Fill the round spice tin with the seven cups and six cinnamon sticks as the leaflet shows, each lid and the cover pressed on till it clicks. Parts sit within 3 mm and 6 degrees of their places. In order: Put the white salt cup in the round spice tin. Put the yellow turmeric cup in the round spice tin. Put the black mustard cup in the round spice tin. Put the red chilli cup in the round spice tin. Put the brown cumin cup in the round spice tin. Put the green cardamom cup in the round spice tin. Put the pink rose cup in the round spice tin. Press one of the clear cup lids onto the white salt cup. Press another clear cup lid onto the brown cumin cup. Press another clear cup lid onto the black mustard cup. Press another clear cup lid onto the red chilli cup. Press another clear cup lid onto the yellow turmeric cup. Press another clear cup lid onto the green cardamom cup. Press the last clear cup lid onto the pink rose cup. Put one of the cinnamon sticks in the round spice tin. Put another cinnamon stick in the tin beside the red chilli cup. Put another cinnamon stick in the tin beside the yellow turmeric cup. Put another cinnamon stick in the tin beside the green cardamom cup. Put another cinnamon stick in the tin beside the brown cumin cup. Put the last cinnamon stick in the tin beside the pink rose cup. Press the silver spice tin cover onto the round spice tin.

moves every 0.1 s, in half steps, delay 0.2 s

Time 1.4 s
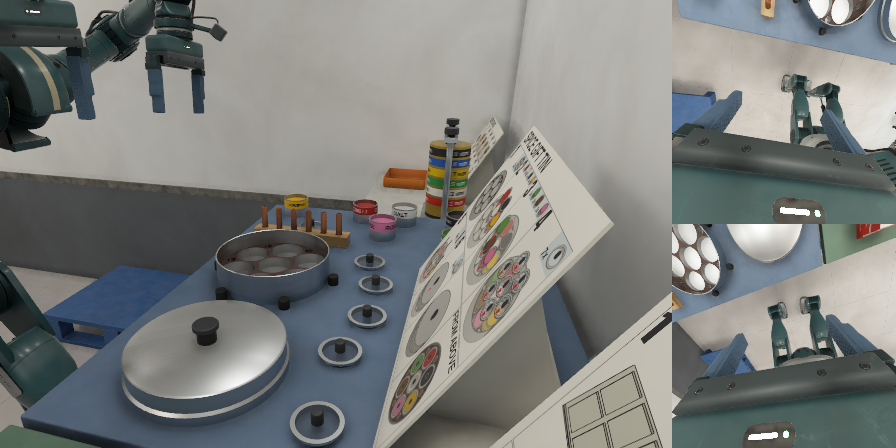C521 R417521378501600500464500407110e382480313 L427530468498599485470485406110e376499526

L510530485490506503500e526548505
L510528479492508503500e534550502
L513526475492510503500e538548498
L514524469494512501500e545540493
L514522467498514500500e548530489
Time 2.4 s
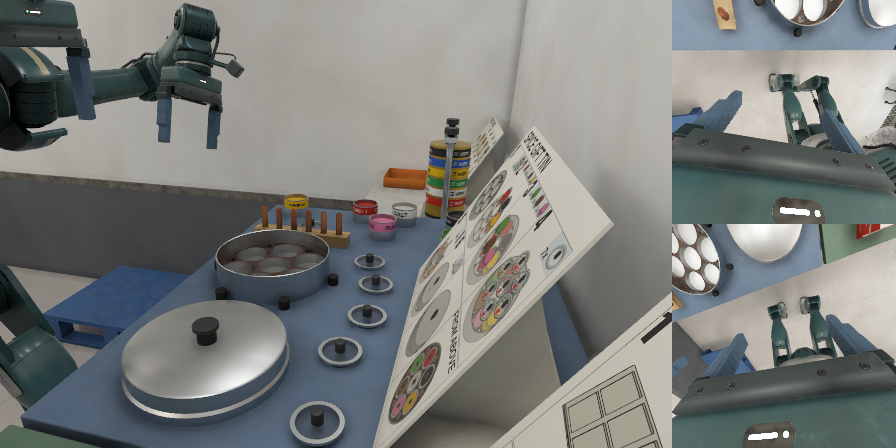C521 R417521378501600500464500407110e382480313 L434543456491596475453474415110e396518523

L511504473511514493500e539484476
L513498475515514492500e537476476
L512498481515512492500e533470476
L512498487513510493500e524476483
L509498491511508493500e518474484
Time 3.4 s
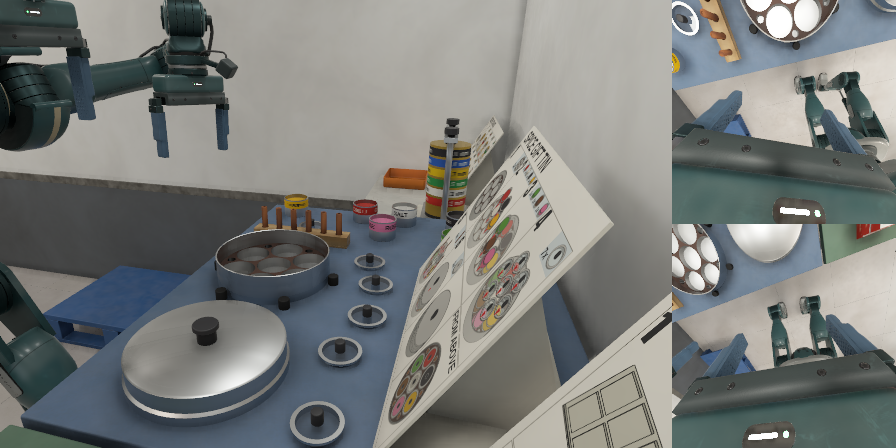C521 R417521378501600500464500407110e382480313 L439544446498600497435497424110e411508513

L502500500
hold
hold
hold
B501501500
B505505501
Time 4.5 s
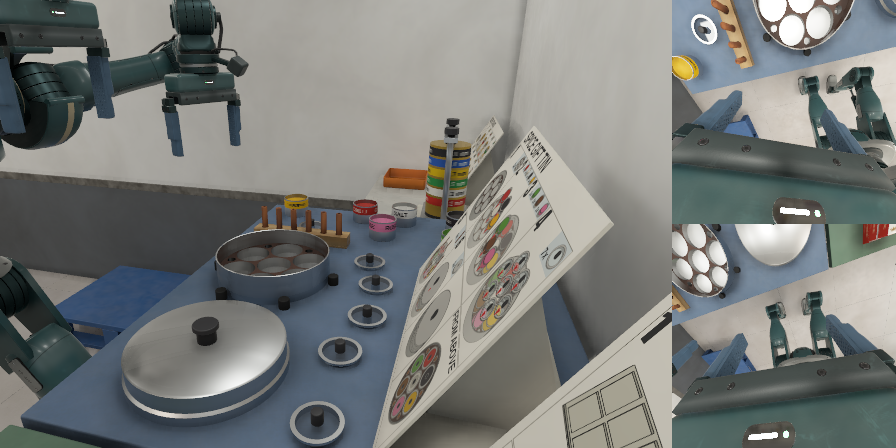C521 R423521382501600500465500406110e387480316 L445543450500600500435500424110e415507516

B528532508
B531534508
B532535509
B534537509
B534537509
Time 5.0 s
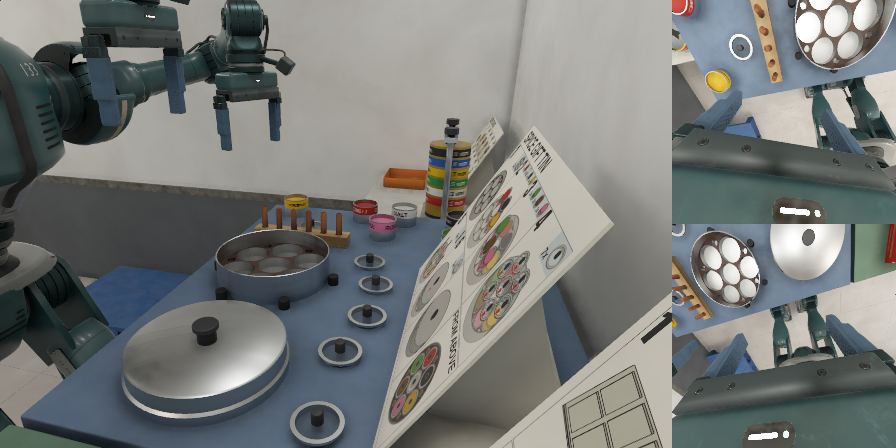C521 R446521396501600500468500405110e414480330 L466543465500600500438500422110e435507531

B534537509
B532536509
B531534508
B529532508
B526528507
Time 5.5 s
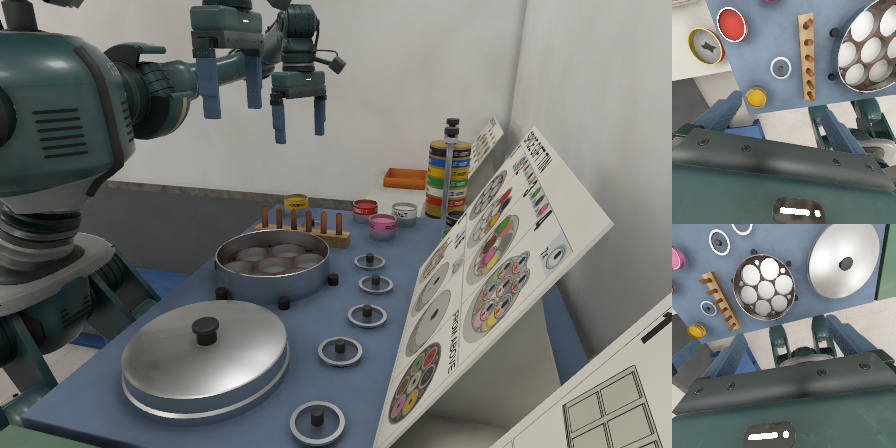C521 R470521412501600500471500404110e440480345 L488543482500600500440500420110e454507546

B522524506
B519521505
B515516504
B511511503
B506506502
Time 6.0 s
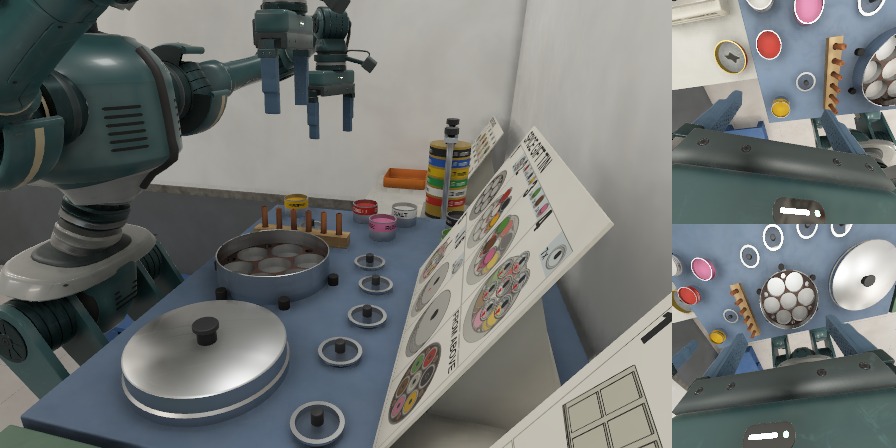C521 R486521423500600500473500404110e457480355 L502543493500600499442500418110e466507557

hold
hold
hold
hold
hold
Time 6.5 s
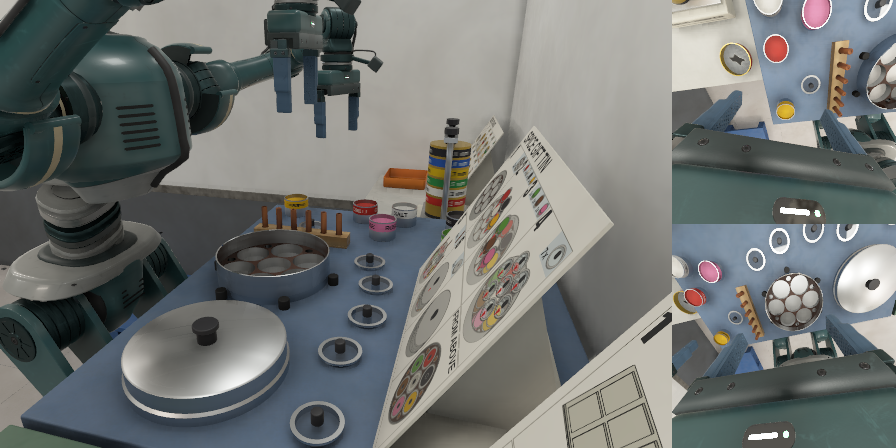C521 R487521424501600500473500404110e459480356 L503543494500600500442500418110e468507558

L506512499500494500462
L514526498500488500500
L527550497500484500500
L537570494500480500500
L543584493500478500500
L547590491500478500500
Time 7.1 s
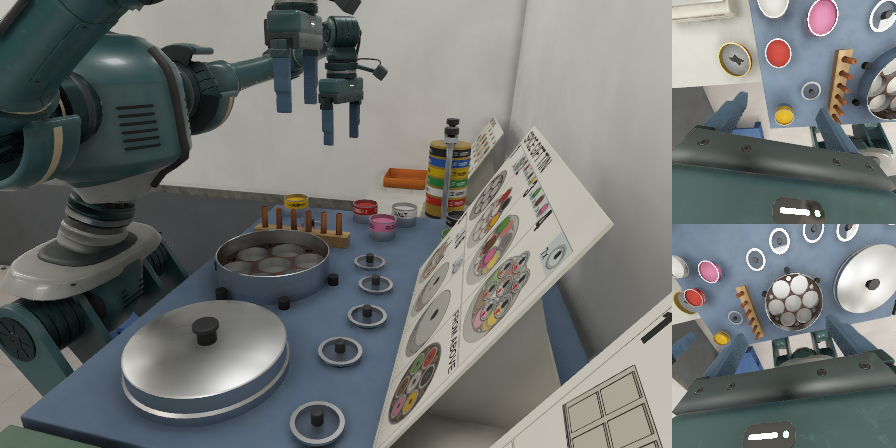C521 R487521425501600500473500404110e459480356 L507551494500600500451500413087e470509557

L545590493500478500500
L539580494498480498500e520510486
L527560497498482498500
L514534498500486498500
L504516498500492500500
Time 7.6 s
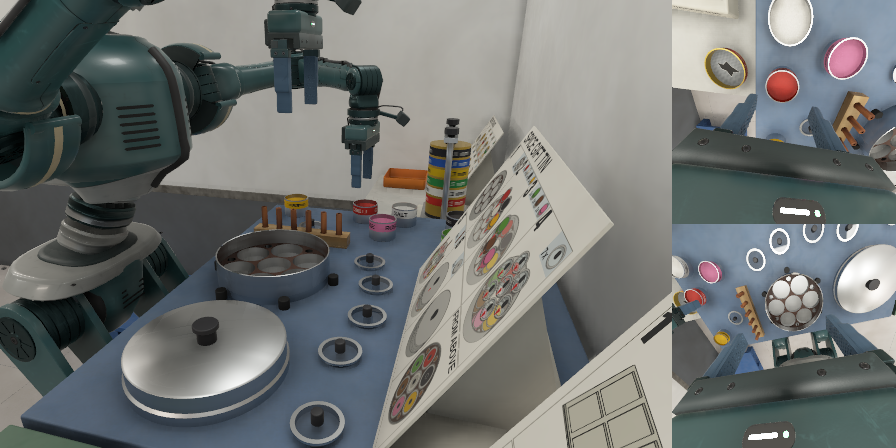C521 R487521425501600500473500404110e459480356 L518574492500600500469500405072e476513553

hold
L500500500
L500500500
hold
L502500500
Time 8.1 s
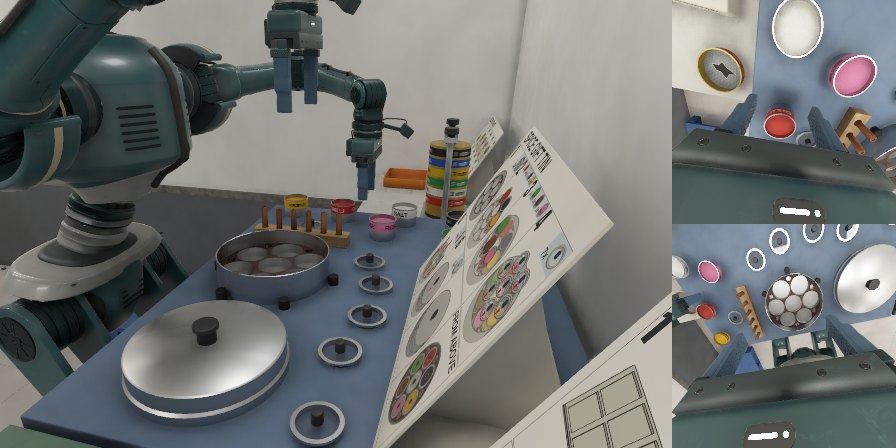C521 R487521425501600500473500404110e459480356 L519577492500600500474500403072e477513553

L510498497
L525496493
L550494486
L571492482
L577492479
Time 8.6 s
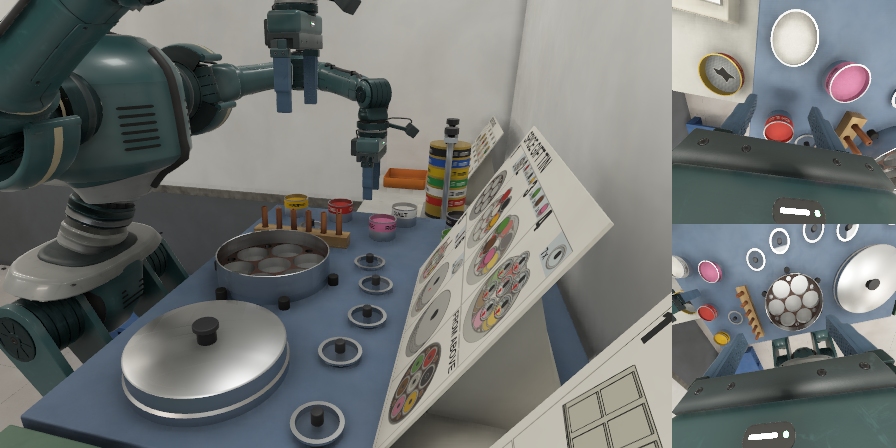C521 R487521425501600500473500404110e459480356 L525577491500600500474500404072e480512549

L573496480e540490454
L552506486
L529512493
L510510499
hold
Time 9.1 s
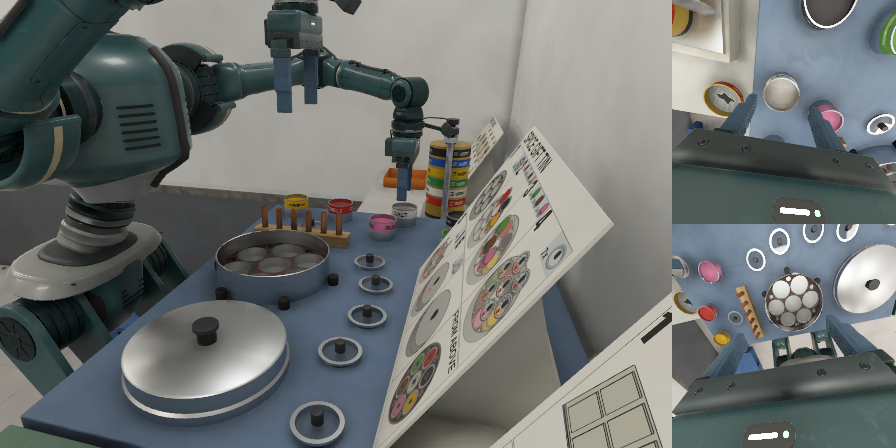C521 R487521424501600500473500404110e459479356 L541577486499600500474500404072e489511539

L500500500
hold
R500500498 L500502500
R497506490 L500510504
R493514477 L497520508
R487526456 L497526506
R483536436 L498530502
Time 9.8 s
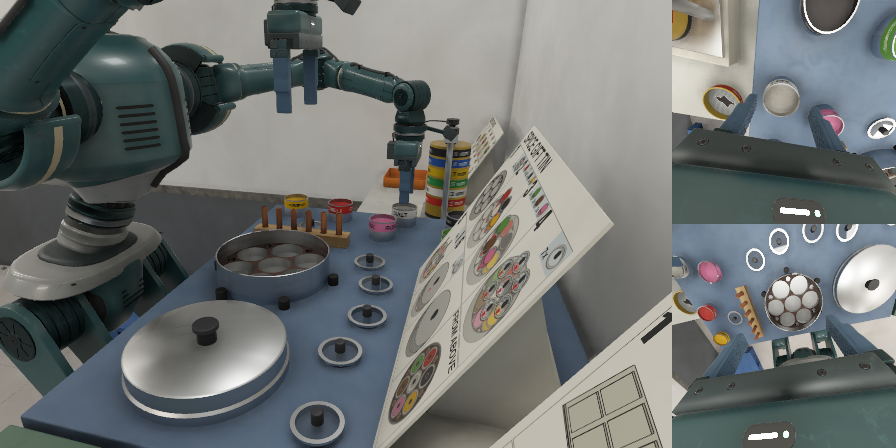C521 R487522423501600500473500404110e458480354 L541579487500600500474500404072e489512540

R479544421 L500528500
R476548415 L500524500
R476550413e455532422 L500516500
R476550413 L500508498500500500460
R476548415 L500504500500500500460
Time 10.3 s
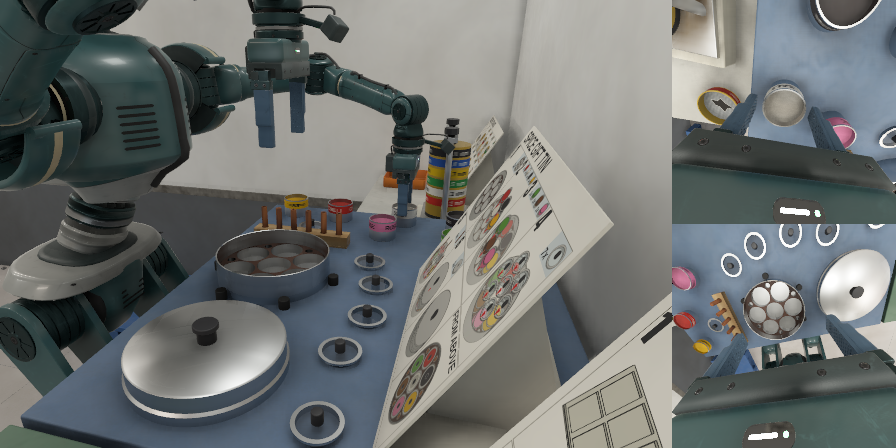C521 R482533404501600500473501404110e450489333 L541586488500600500474500404072e489515539

R476548415 L500504500500500500460
R476548413 L500502500500500500460
R476550413e428540443 L500502500500500500490
R478552415500500502500e427540451 L500502500500500500490
R478550415e422538457 L500500500500500500490
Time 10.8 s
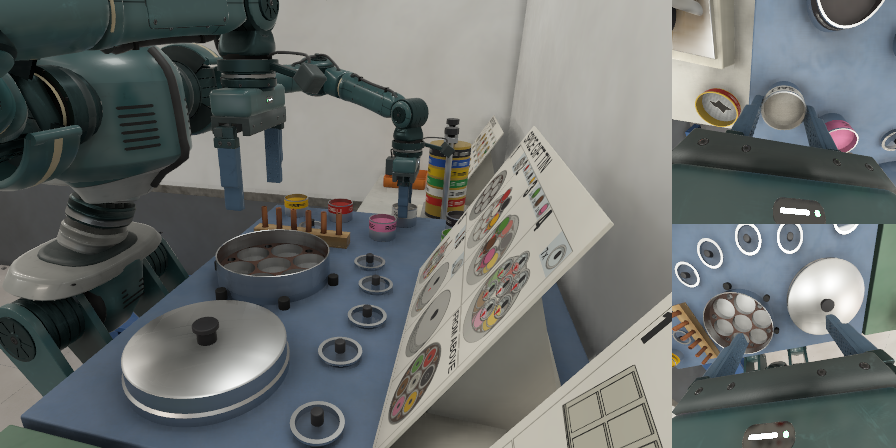C521 R475546380501600500473501404110e432500316 L541587487500600500474500404056e490515539

R476550415 L500488500
R475550417 L498470500
R479550423 L491448491e493476505
R482548431 L482434482e494470503
R487536454 L469434470e496472500
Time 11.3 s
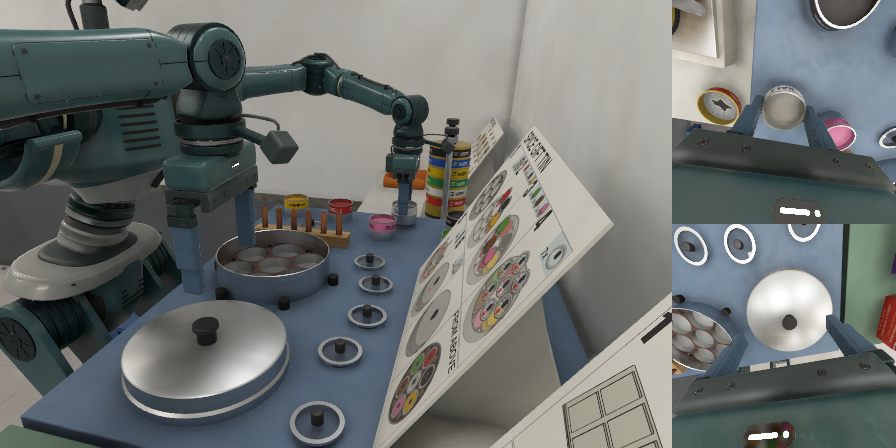C521 R469560357500600501473501404110e411511306 L540582487500600500474500404056e489513540

R493524473 L456442461
R497512490 L443452449
L435462438
R500500500 L428472429
L422480427e515478472
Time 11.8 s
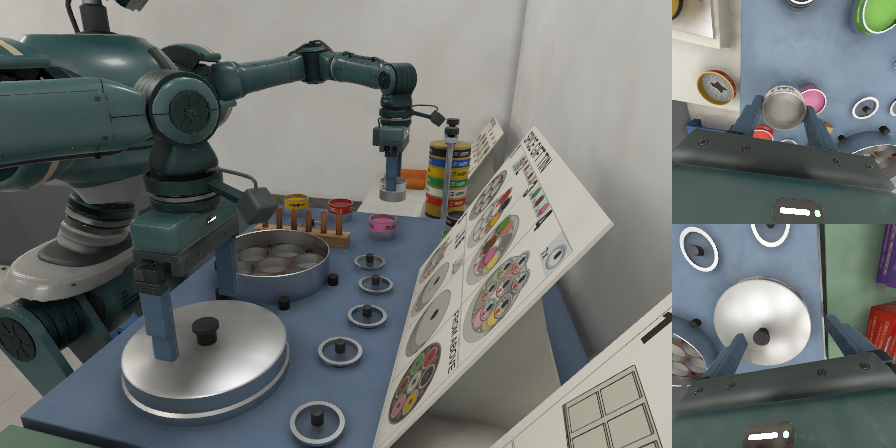C521 R466568348500600500473500404110e405514305 L529567476500600500474500404056e489507539

L418486424e521478460
L418492422e524478452
L418498422e527482445
L418502422e527484437
L418504422e527484427
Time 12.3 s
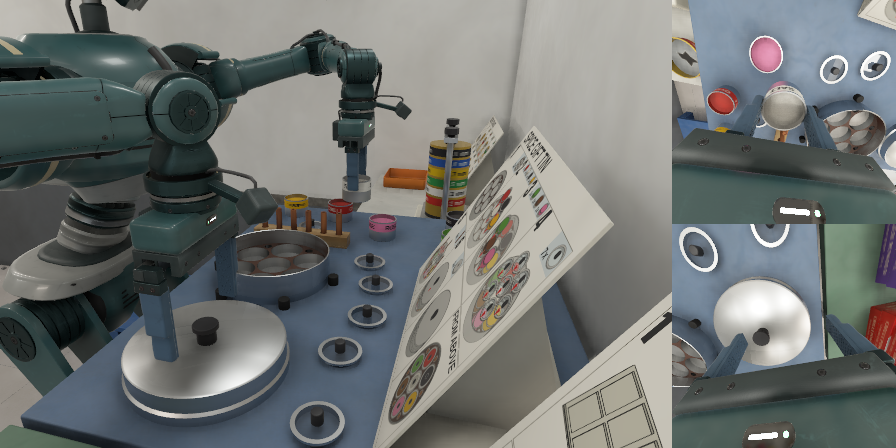C521 R466568348500600500473500404110e405514305 L508563456501600501474501404056e495501527

L418506422e526484418
L420510424e522488414
L420516426500500502500e517490405
L427522431
L440528441
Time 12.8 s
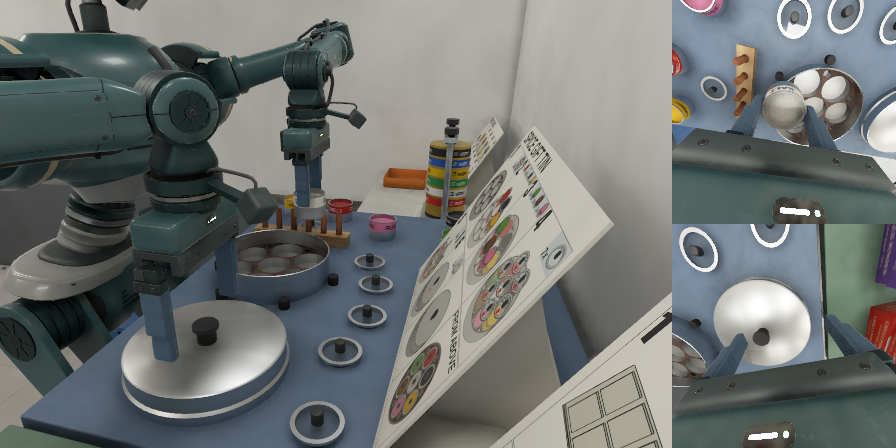C521 R466568348500600500473500404110e405514305 L486564435501600500474501404056e501497504

L462532463
L482528482
L495516493
hold
hold
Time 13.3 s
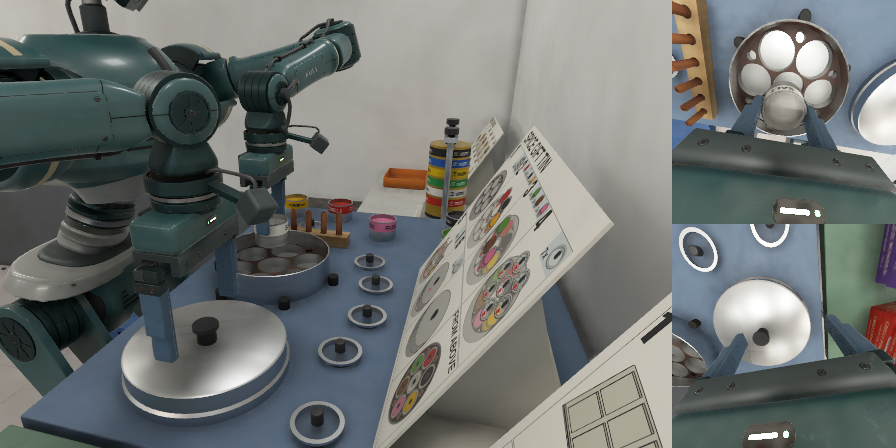C521 R466568348500600500473500404110e405514305 L475572423500600500474500404056e502499490

hold
L502510496500500502500
L505524491501500506500
L505532493
L502536496
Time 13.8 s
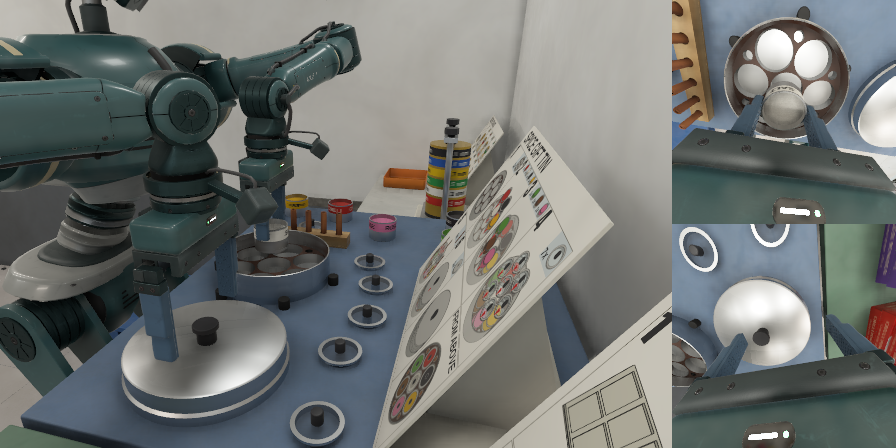C521 R466568348500600500473500404110e405514305 L475574422498600501474500404056e503502490

L500532500
L500528500
L500522500
L500518500
L500514500e500502496
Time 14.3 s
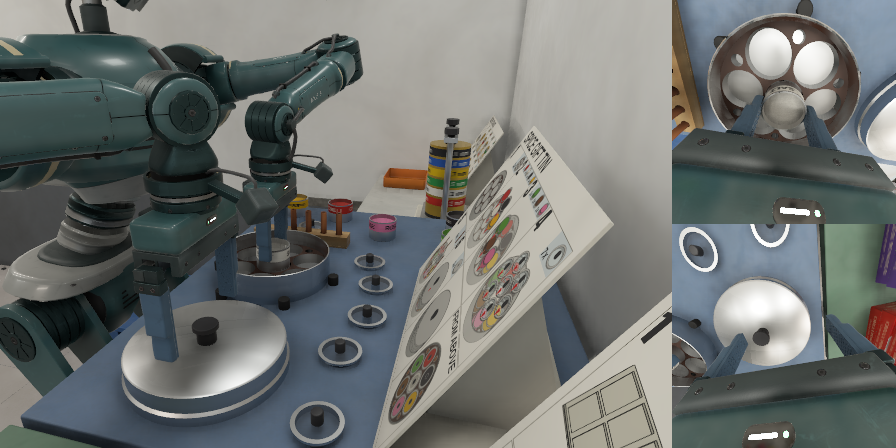C521 R466568348500600500473500404110e405514305 L476583422497600501474500404056e504506488

L500510500e500500498
hold
L500502500
hold
hold
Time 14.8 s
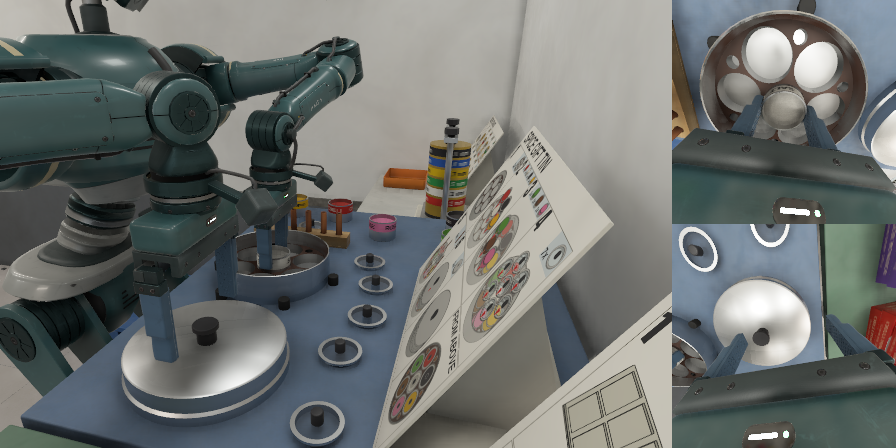C521 R466568348500600500473500404110e405514305 L476585422498600501474500404056e504507487

L500500500500500500510
L500500500500500500504
hold
hold
L500494500
L500480500
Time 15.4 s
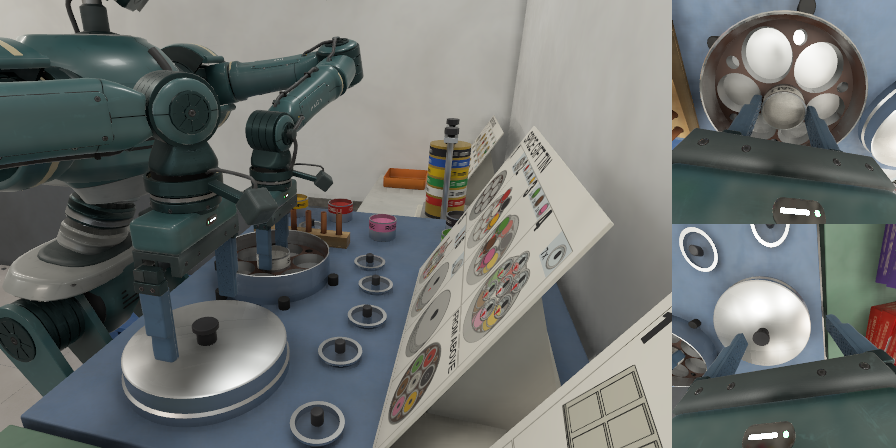C521 R466568348500600500473500404110e405514305 L476585422498600501474500404060e504507487

L499466506
L500456514500504502500
L502454534502506504500
L501458561503510506500
L502468583503510508512e490486589
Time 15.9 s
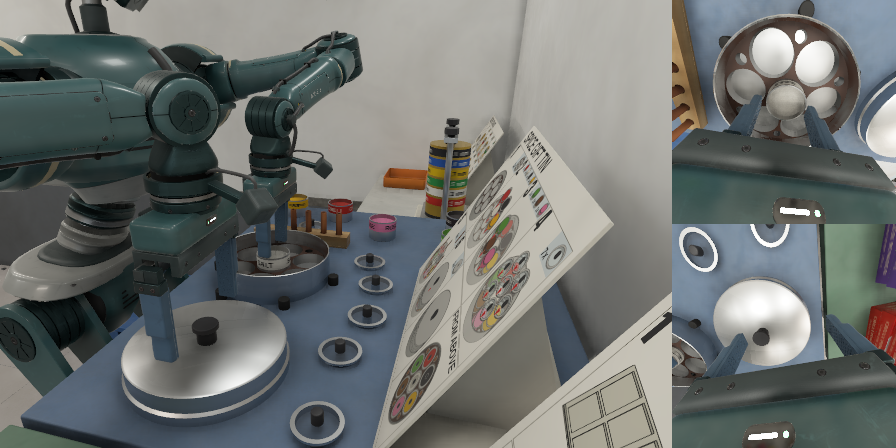C521 R466568348500600500473500404110e405514305 L476577424497600501472500404060e503503493

L503478599503512508500e482490605
L504488607503512508500
L504492607505512509500
L503496609505512509500
L503498609505510507500
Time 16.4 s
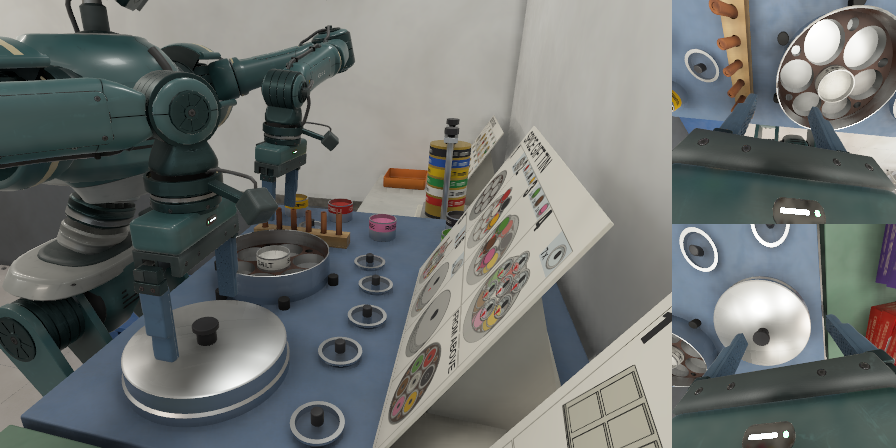C521 R466568348500600500473500404110e405514305 L477570449490599503462499407072e497502521

L503502609505510507500
L504504607505512507500
L503506609505512507500
L503508609505512507500
L504514605505512507500
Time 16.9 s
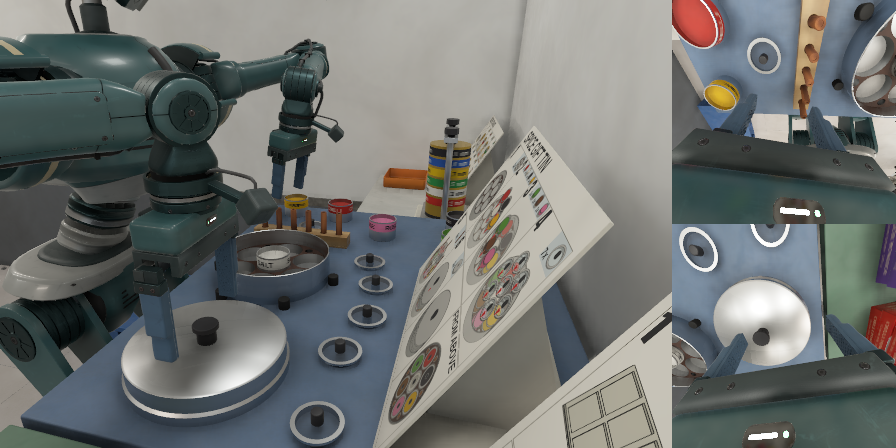C521 R466568348500600500473500404110e405514305 L477570478484598508453500412072e479510550

L505522595507512507500
L506526573507510507500
L503526545505510505500
L501520522504506502500
L501510508
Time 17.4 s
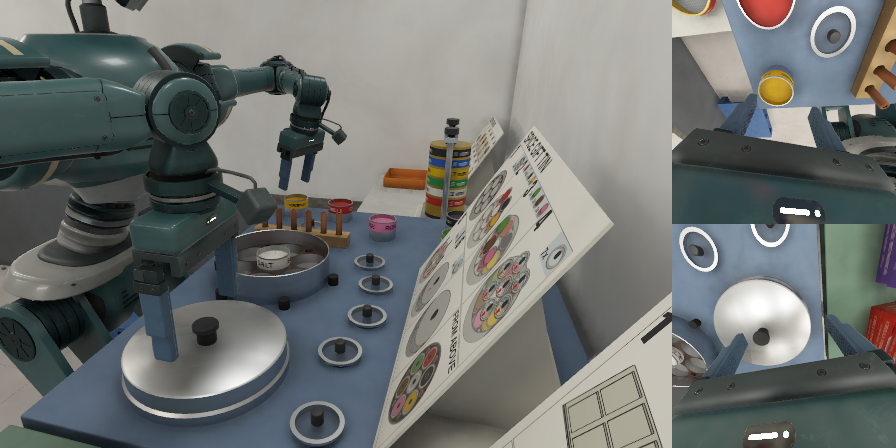C521 R466568348500600500473500404110e405514305 L478575502478597514444499417072e460518563

L502502502502500500500
hold
hold
L500510498
L498518498
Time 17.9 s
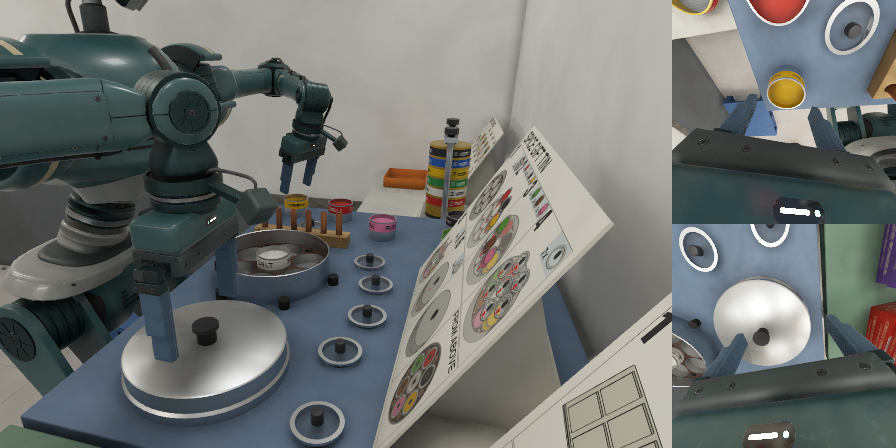C521 R466568348500600500473500404110e405514305 L478577504478596516442500418072e460518563

L498524498
L500528500
L500528500
L500524500
L500514500
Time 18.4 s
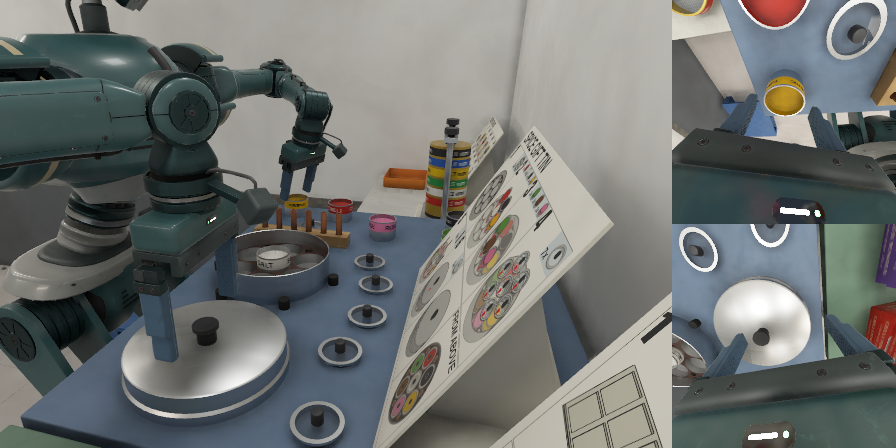C521 R466568348500600500473500404110e405514305 L478583504478596516443500418072e461519563

L500508500500500500460
L500504500500500500460
L500502500500500500460
L500502500500500500460
L500502500500500500490
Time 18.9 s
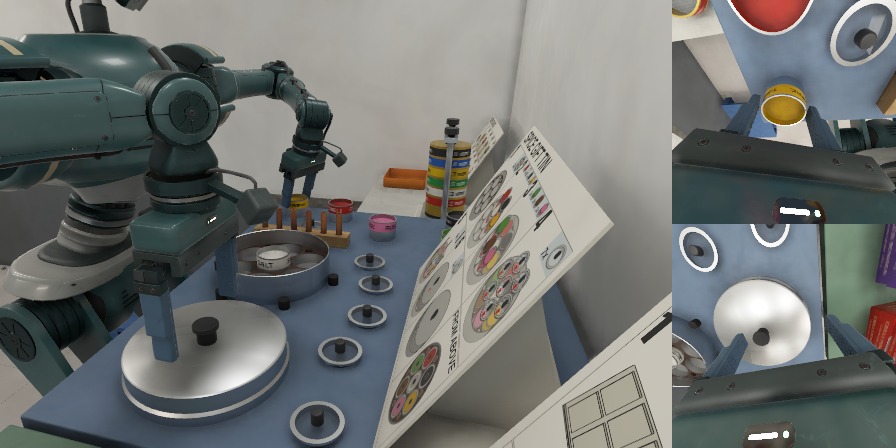C521 R466568348500600500473500404110e405514305 L478586504478596516442500418057e462519563

L500502500500500500490
L500500500500500500490
L500488500500504500500
L500474498500508500500
L499456490500514500500e509484493
L498442480500522500500e521474488
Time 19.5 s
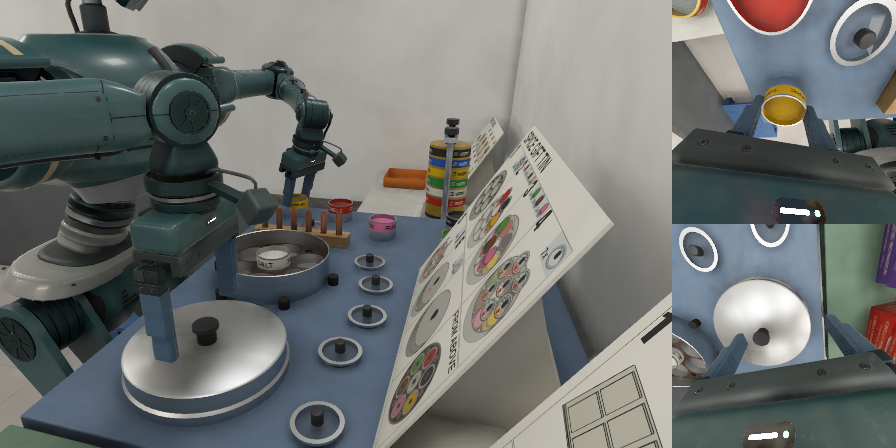C521 R466568348500600500473500404110e405514305 L478584504478596517441500419056e462519563

L498440464500524500500
L496446449502524500500
L495454435502526500500
L495462423500526502500
L494470409500526502500
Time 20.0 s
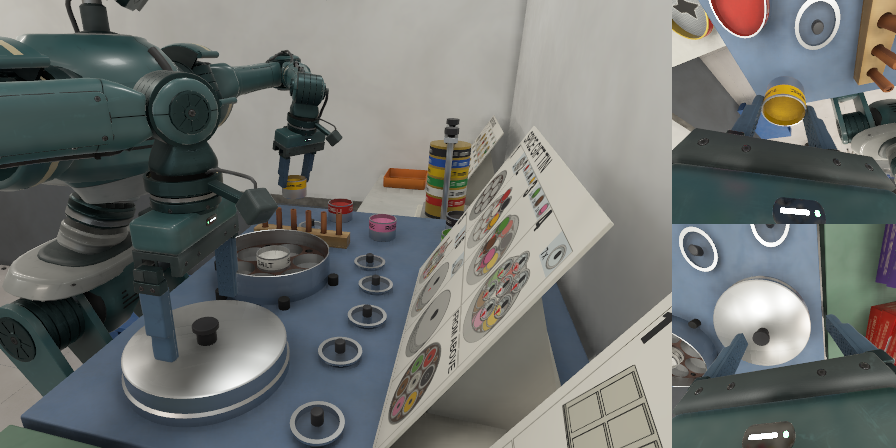C521 R466568348500600500473500404110e405514305 L477570494482596521426501433056e475510554

L493478403500524500500
L492484398498524500500e571462387
L492490396498524502500e558464380
L494496395500526500500
L496498395498526500500
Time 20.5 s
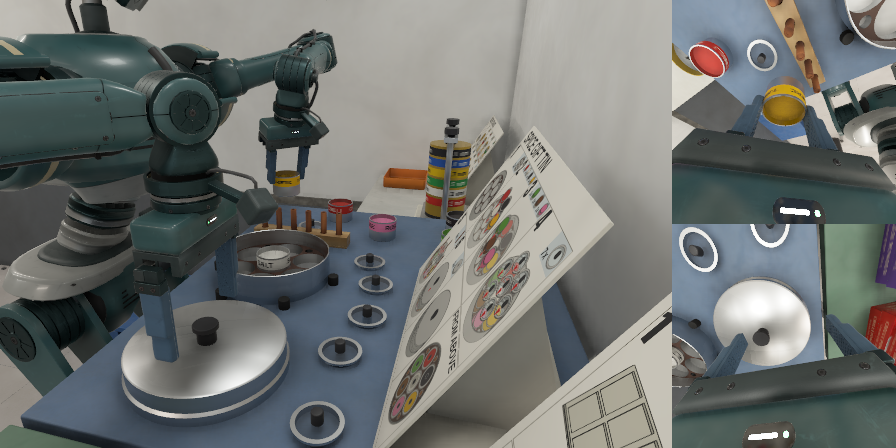C521 R466568348500600500473500404110e405514305 L476563468487596525412500453056e495499525

L494500395498526500500
L494504395498524500500
L494506393498524500500
L496508395498526500500e497502389
L496510395498526500500e489504390
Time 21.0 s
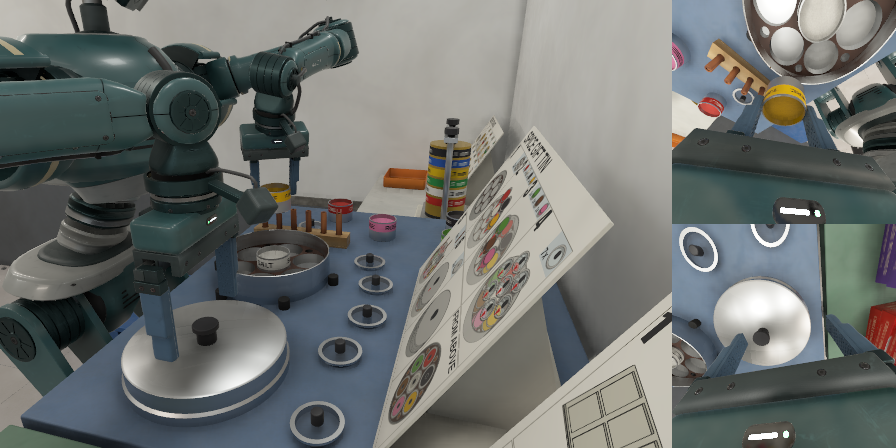C521 R466568348500600500473500404110e405514305 L474563440493596527403500475056e502498491

L498514397498526500500e484512397
L499522407498526500500
L499528421498524498500
L500528448498520498500
L501526474498516500500
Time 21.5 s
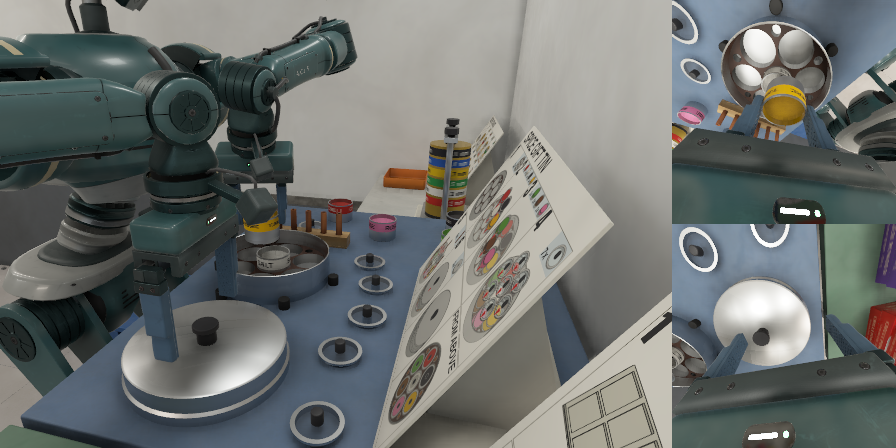C521 R466568348500600500473500404110e405514305 L472567413499596528400500499056e497501465

L503516490498510500500
L504506498
hold
hold
L498512500
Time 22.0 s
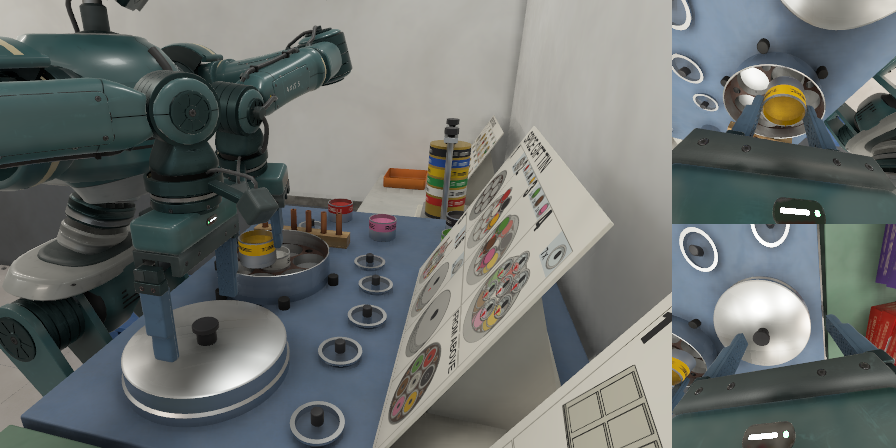C521 R466568348500600500473500404110e405514305 L472571408503596527400500509056e497504461

L496524500
L498534500
L500538500
L500534502
L500528500500500500500
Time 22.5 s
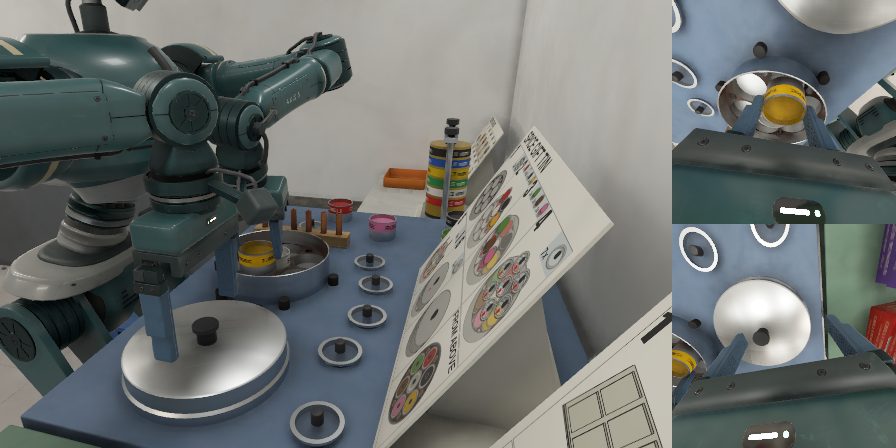C521 R466568348500600500473500404110e405514305 L471578408503596527400500509056e497507460

L500524500
L500520500e498504496
L500514500
L500508500
L500504500
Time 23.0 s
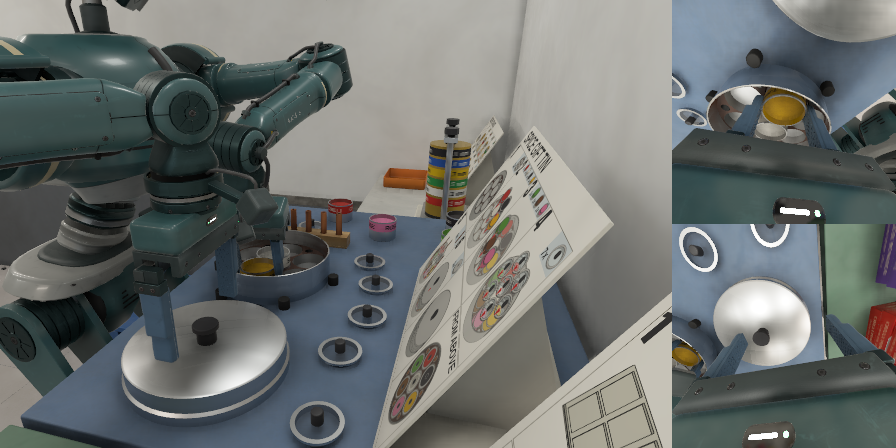C521 R466568348500600500473500404110e405514305 L471584408503596527400500509056e497510459

hold
hold
L500500500500500500510
L500500500500500500505
hold
hold
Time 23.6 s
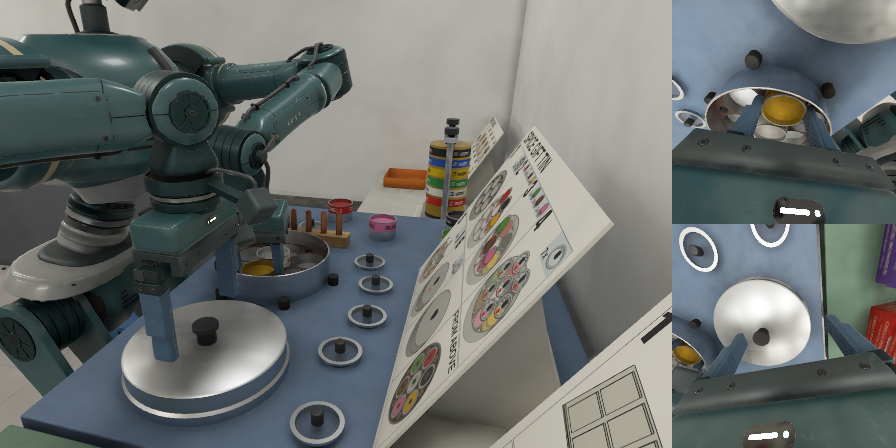C521 R466568348500600500473500404110e405514305 L471585408503596527400500509065e497510459

L500494500
L500482500
L504472502500498500500
L509468505498494500500
L524472517498486500500
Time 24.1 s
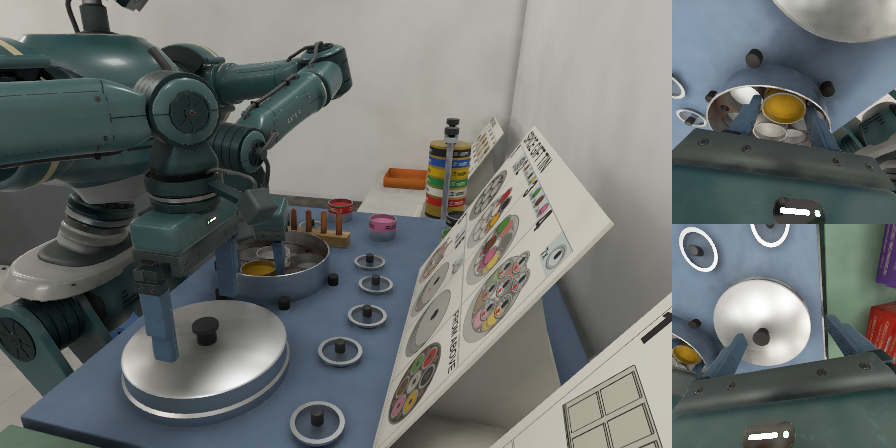C521 R466568348500600500473500404110e405514305 L472582408503596527400500509061e497509460

L546478534496476502500
L569486546494472501511
L582490554492470499500
L586492558494470499500e516490586
L588494559494470499500
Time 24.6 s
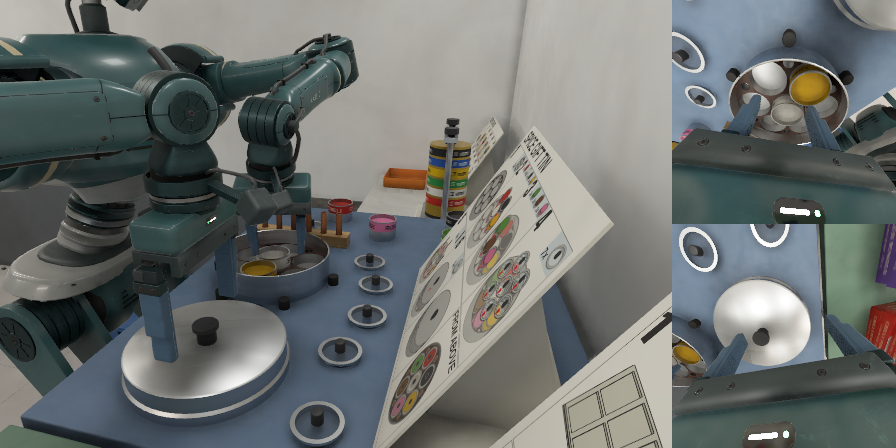C521 R466568348500600500473500404110e405514305 L483576416498597523400500491071e502506477

L588496559494472497500
L590498561494470497500
L588500559494470497500
L590500559494470497500
L588500559495472495500e494502554
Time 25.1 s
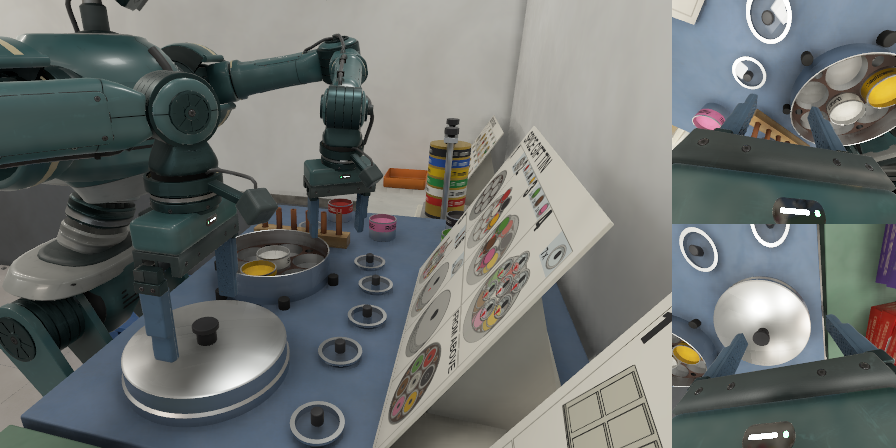C521 R466568348500600500473500404110e405514305 L507575432493599516407500463072e504506498

L588500559495472495500e492500547
L588498559495472495500e493504540
L590500559495470495500e494508534
L590500559495470495500e495508526
L590500559495472495500
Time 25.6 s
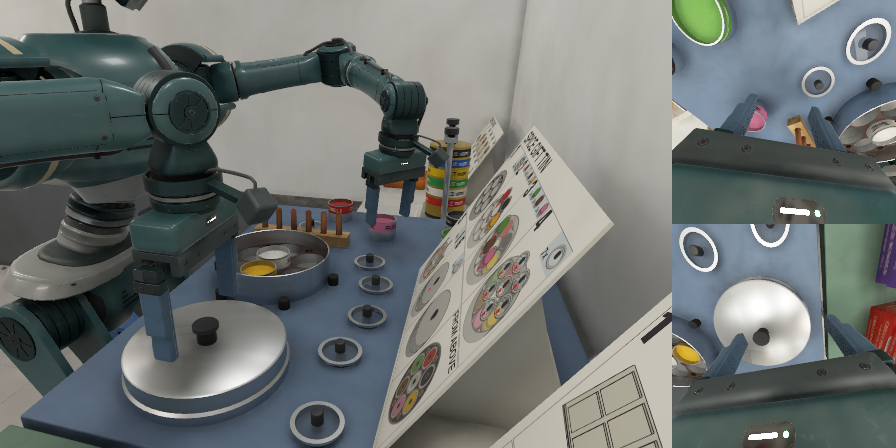C521 R466568348500600500473500404110e405514305 L531575449493599509421500439072e502508511

L590502559495472493500
L588502559497470494500
L586504556497470494500
L581508552497472494500
L566510542497474494500
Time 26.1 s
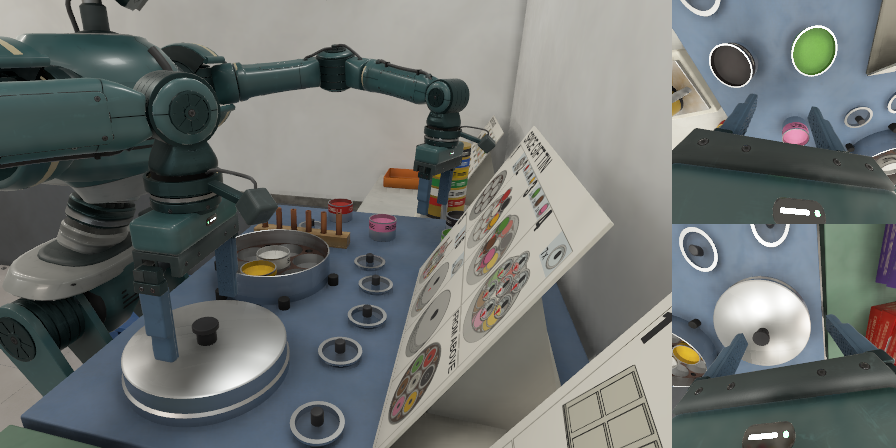C521 R466568348500600500473500404110e405514305 L555576465496600503441500419072e502512513

L541510525497478494500
L521506512498486496500
L507504505500494498500
hold
hold
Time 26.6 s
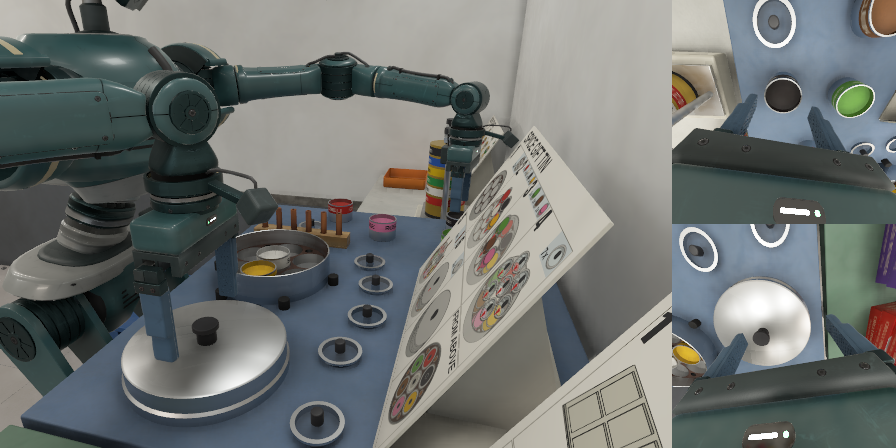C521 R466568348500600500473500404110e405514305 L567578474499600500457499410072e503515510

hold
hold
L500508500
L500518502
L500526502e498502500
L500528500e500504496
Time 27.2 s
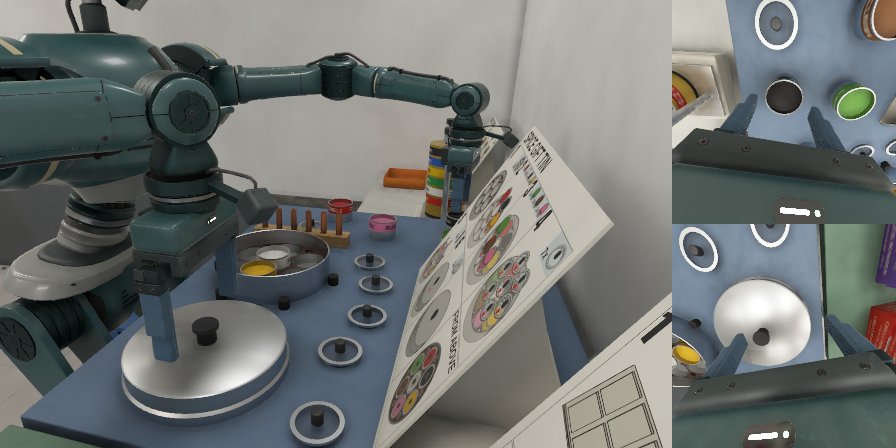C521 R466568348500600500473500404110e405514305 L567579473500600500457500410072e503516510

L500526498
L498524500
L500516500
L500510500500500500460
L500504500500500500460
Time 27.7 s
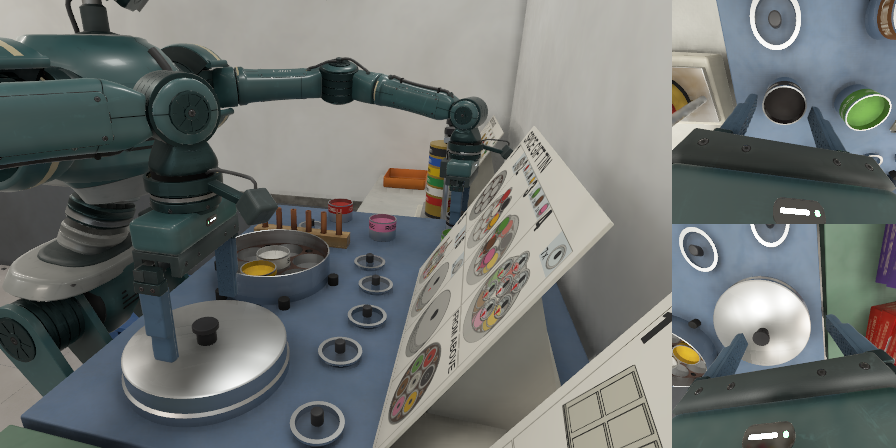C521 R466568348500600500473500404110e405514305 L567586474500600500457500410072e503518510

L500502500500500500460
L500502500500500500460
L500502500500500500490
L500502500500500500490
L500500500500500500490
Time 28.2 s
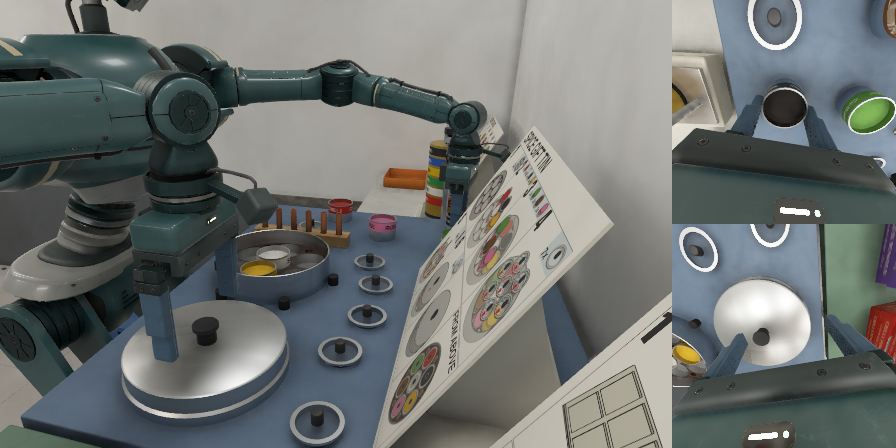C521 R466568348500600500473500404110e405514305 L567587474500600500457500410056e503518510

L498488500
L495474495
L478460483
L459454471
L441456457
L424464445
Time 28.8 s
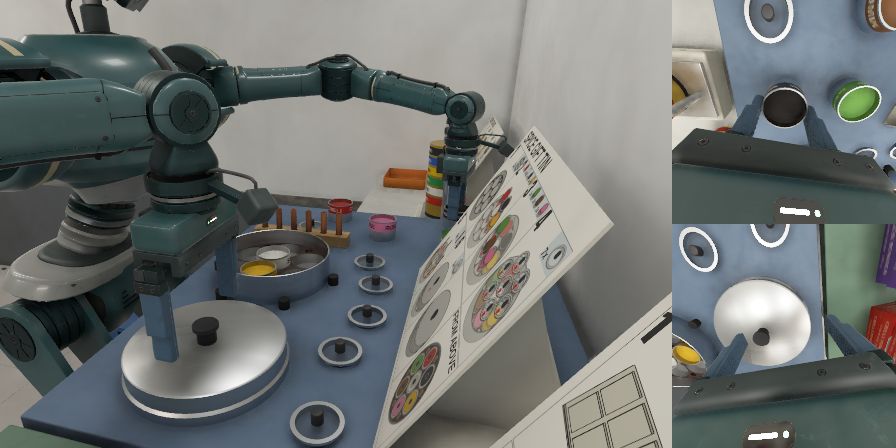C521 R466568348500600500473500404110e405514305 L563580470500600500457500410056e502514513

L415474436e492474513
L413480436e496474504
L411486435e498480496
L411490435e502484486
L411492433e502482480
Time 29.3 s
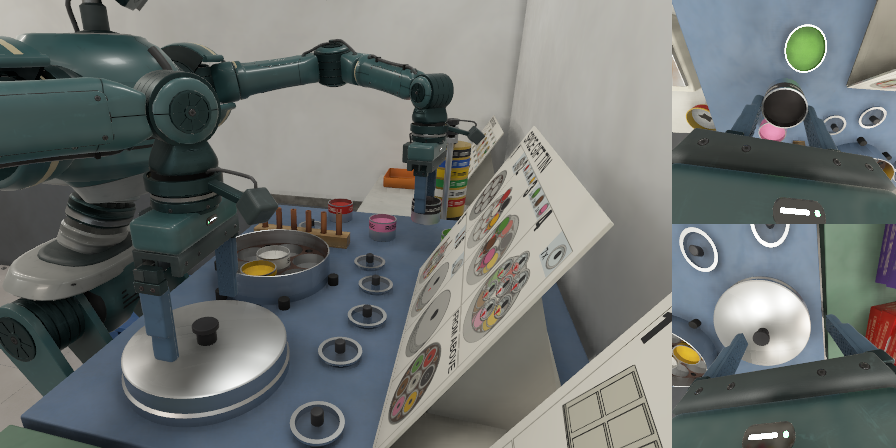C521 R466568348500600500473500404110e405514305 L541573454501600500457501410056e501507516

L413492434
L411494433
L411496433
L411496435
L411496435e505484442
